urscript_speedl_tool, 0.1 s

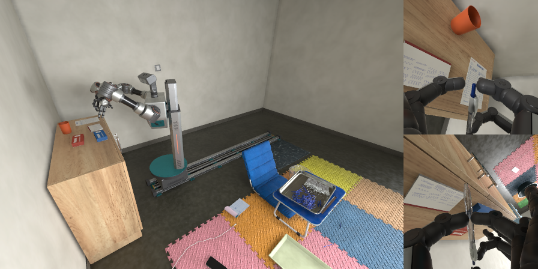R -961 553 1617, 27 84 -47, 95 -31 1, 1, tips 0 -11 129, 23 78 145, 0 7 131, -23 78 145. L -978 507 1519, -85 51 -14, -51 -73 45, 13, tips 0 16 129, 23 -102 130, 0 -14 131, -23 -102 130. Base. Camera 1501, -1 46 89, 100 2 0

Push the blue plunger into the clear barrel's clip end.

speedl(in_tool([0.000, 0.000, 0.000, 0.00, 0.00, 0.00]), a=5) # right
rq_move(255) # right
set_thumb([0.000, 0.000, 0.000]) # right
set_index([0.000, 0.000, 0.000]) # right
set_middle([0.000, 0.000, 0.000]) # right
set_ring([0.000, 0.000, 0.000]) # right
speedl(in_tool([0.017, -0.027, 0.019, 0.00, 0.00, 0.00]), a=5) # left
rq_move(228) # left
set_thumb([0.000, 0.000, 0.000]) # left
set_index([0.000, 0.000, 0.000]) # left
set_middle([0.000, 0.000, 0.000]) # left
set_ring([0.000, 0.000, 0.000]) # left
set_base([0.000, 0.000, 0.00])
